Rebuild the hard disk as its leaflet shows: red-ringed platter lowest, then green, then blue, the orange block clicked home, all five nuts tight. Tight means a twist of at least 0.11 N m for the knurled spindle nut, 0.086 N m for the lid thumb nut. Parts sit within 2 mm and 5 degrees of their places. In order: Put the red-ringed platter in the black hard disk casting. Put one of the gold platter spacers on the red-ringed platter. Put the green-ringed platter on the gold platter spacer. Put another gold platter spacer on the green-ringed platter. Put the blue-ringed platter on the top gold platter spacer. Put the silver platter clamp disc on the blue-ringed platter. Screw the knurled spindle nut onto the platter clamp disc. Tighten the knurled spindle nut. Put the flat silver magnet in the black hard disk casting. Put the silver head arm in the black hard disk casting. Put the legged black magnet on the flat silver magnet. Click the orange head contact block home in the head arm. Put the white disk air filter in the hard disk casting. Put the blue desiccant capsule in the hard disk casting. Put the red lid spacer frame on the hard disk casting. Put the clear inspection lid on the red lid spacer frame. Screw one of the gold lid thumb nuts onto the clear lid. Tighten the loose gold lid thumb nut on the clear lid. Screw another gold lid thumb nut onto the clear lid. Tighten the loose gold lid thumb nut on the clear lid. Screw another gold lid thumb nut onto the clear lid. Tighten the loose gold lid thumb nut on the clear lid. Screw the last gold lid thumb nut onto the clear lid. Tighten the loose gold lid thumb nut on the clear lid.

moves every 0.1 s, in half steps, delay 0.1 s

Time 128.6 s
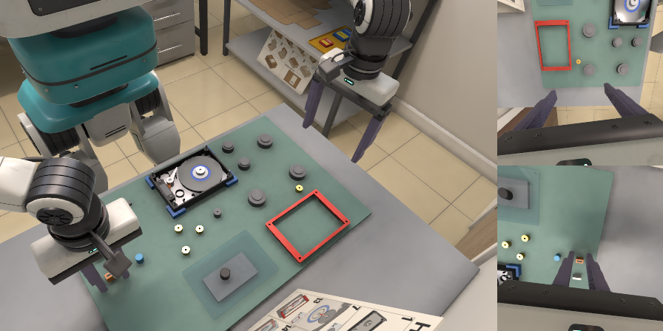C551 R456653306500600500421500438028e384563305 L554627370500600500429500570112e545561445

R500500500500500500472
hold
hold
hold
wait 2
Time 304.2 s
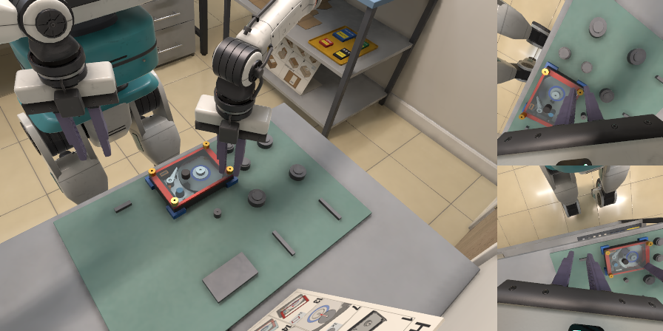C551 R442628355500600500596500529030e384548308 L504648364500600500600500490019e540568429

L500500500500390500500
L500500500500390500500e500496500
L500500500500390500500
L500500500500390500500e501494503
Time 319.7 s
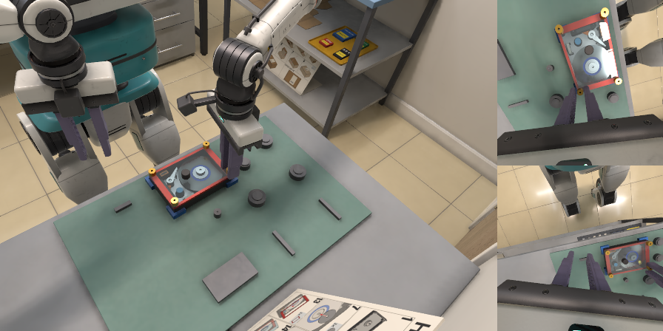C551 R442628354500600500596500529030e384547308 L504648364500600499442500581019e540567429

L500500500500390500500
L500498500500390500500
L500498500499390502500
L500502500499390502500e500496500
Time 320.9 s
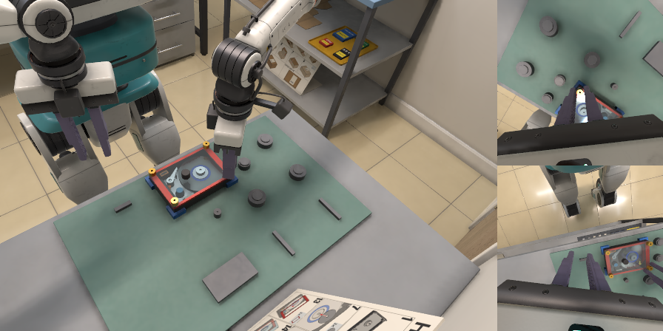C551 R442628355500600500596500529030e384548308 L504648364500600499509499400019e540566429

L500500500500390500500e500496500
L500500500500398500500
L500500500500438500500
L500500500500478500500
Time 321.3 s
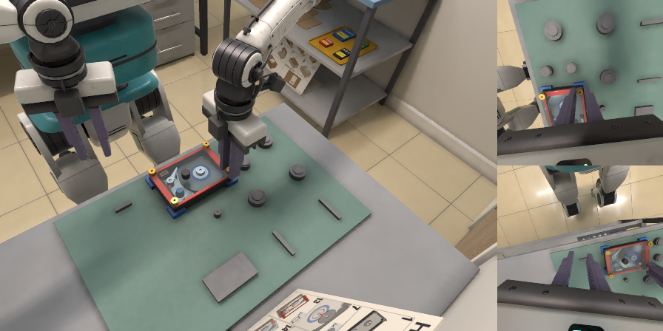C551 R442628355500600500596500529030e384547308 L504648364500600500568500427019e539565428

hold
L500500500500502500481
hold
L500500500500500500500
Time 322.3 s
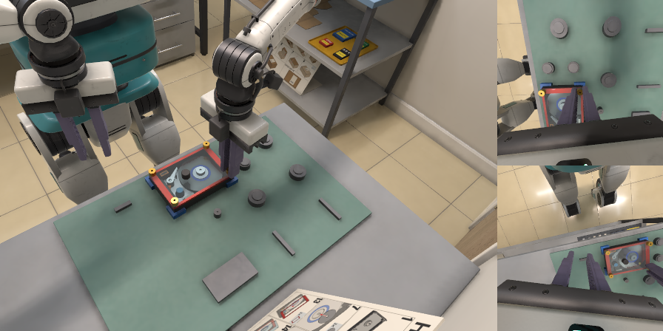C551 R442628355500600500596500529030e384547308 L504648364500600500561500421013e540566429

L500500500500600500500
L500500500500602500500
L500500500500604500500
L500500500500602500500e499500497
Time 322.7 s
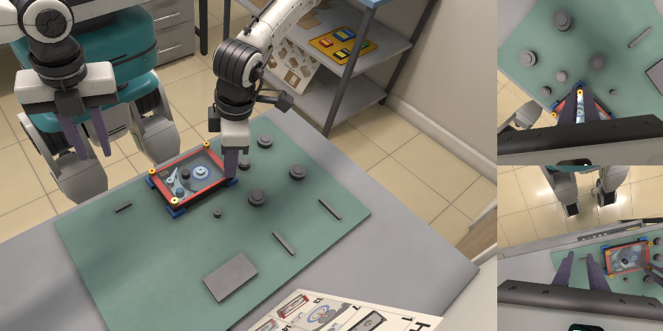C551 R442628354500600500596500529030e384547308 L504648364500600500498500400013e540566429

L500500500500602500500
L500500500500602500500
L500500500501602498500e500500500
L500500500501602498500
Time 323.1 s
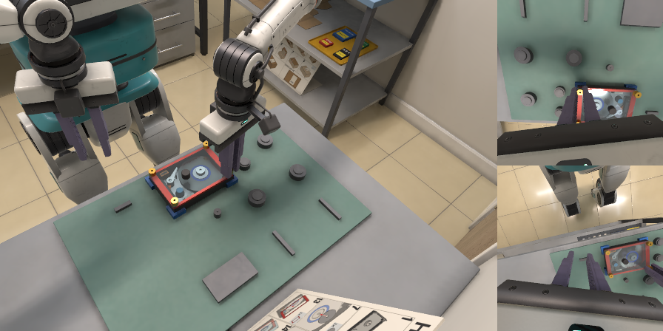C551 R442628355500600500596500529030e384547308 L504648364499600500428499430013e540567429

L500500500500604500500
L500500500500604500500e501498503
L500500500500602500500
L500500500500602500500
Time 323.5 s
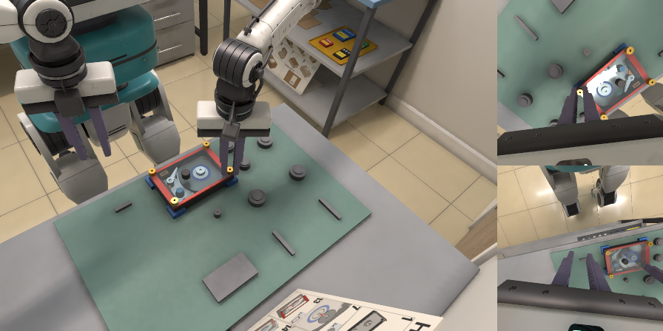C551 R442628355500600500596500529030e384547308 L504648364500600500400500501013e540567429

L500500500500602500500e501498503
L500500500500602500500
L500500500500602500500
L500500500500602500500
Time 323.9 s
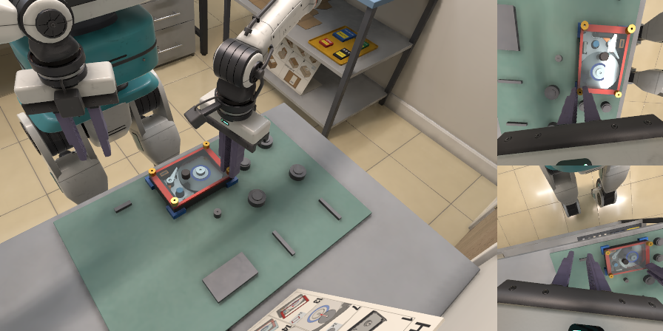C551 R442628355500600500596500529030e384547308 L504648364500600500429500571013e540567429

L498500499500604500500e500500500
L500500500498604499500
L500500500498604499500
L500500500501600498500e500496500
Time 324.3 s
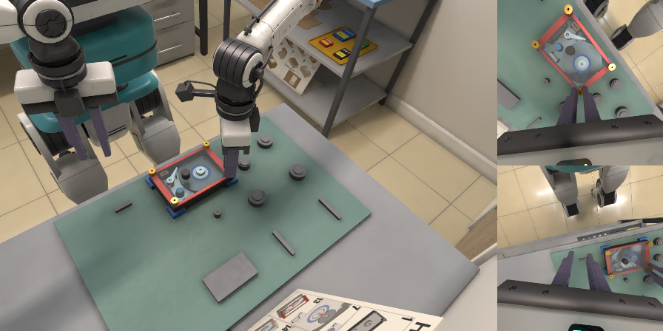C551 R442628354500600500596500529030e384548308 L504648364500600499499501600014e540567429

L500500500501582498500
L500500500500560500500
L500500500500534500500
L500500500500516500500
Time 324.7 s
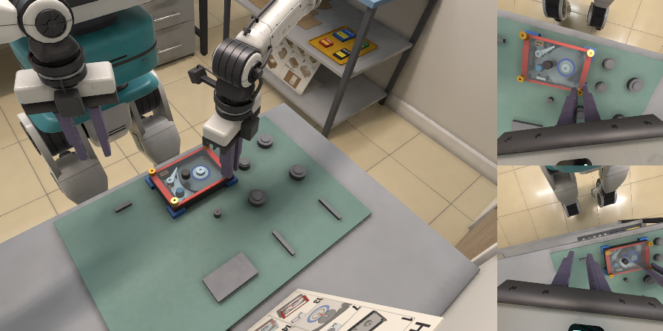C551 R442628355500600500596500529030e384548308 L504648364500600500552500586013e540567429

hold
hold
L500500500500532500500
L500500500500560500500
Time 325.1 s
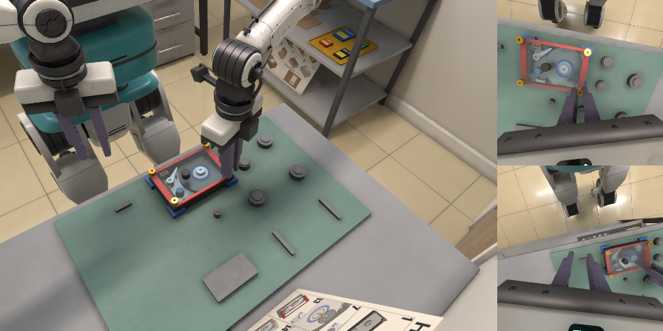C551 R442628355500600500596500529030e384548308 L504648364500600500563500578013e540568429

L500500500500556500500e501496503
L500500500500540500500
L500500500500524500500
L500500500500510500500
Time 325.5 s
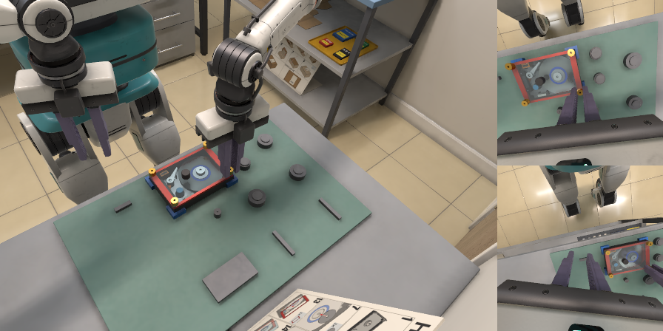C551 R442628354500600500596500529030e384547308 L504648364500600500584500554013e540567429

hold
hold
L500500500500502500510
L500500500500502500506
L500500500500500500500
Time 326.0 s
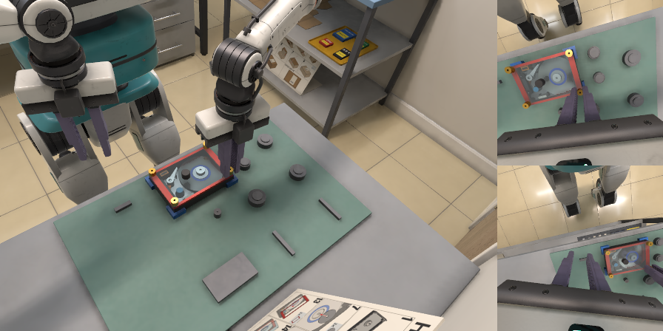C551 R442628355500600500596500529030e384547308 L504648364500600500585500553015e540567429

hold
hold
hold
L500494500
L500482500
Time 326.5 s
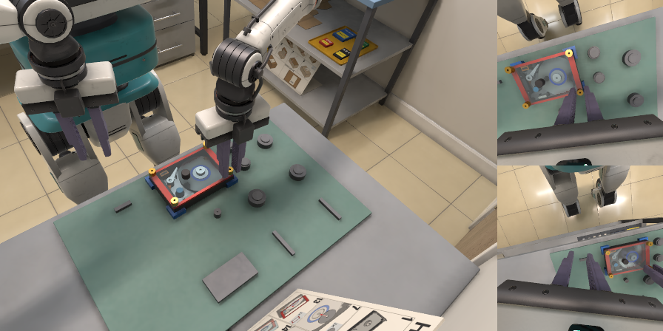C551 R442628355500600500596500529030e384547308 L504648364500600500585500553019e540567429

L502460507
L506432521
L508418539500500500540
L512420557500500500540e515458556
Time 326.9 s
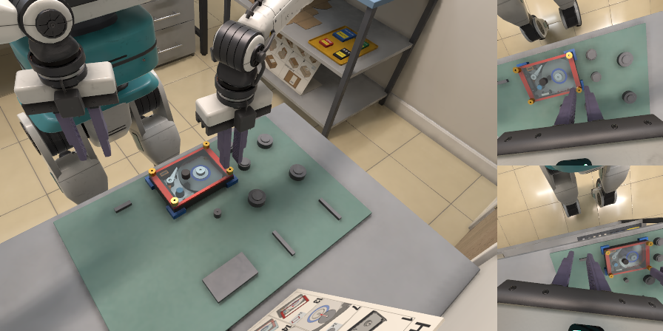C551 R442628354500600500596500529030e384547308 L504637367500600499585500553019e542561434

L512426563502500501540e513458561
L512434559502500501529
L510448546
L507468530
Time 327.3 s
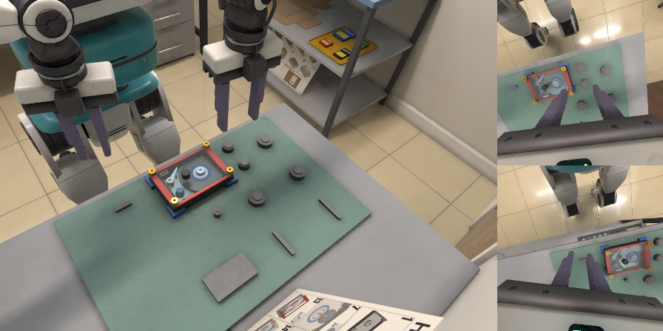C551 R442628355500600500596500529030e384548308 L507623379500600499585500553060e544555445

L503484516
L502492507
L501496503
hold
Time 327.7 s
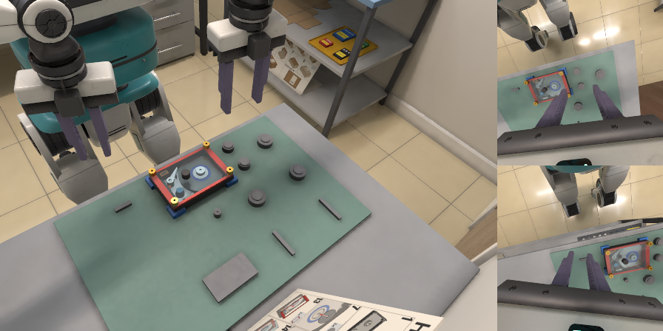C551 R442628354500600500596500529030e384548308 L508618383500600499585500553060e544554449

hold
hold
hold
hold
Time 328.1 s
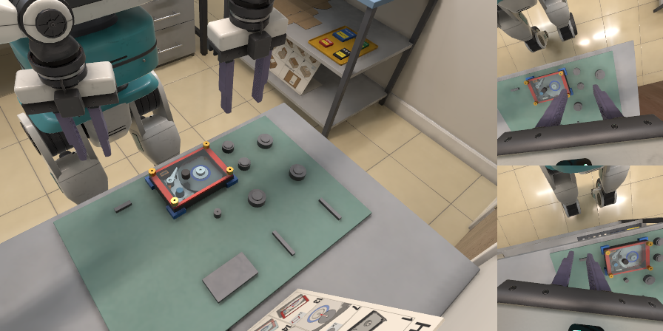C551 R442628355500600500596500529030e384548308 L508618383500600500585500553060e544554449

hold
hold
hold
hold
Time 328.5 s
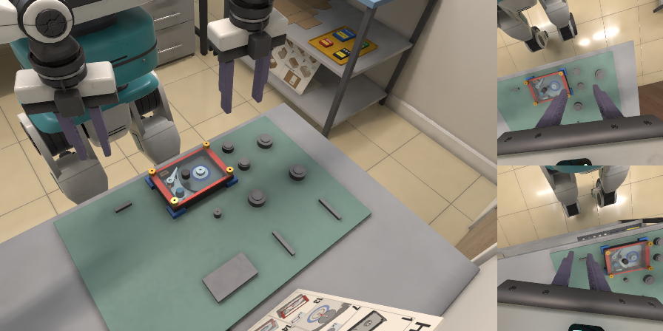C551 R442628355500600500596500529030e384548308 L508618383500600500585500553060e544554449

done
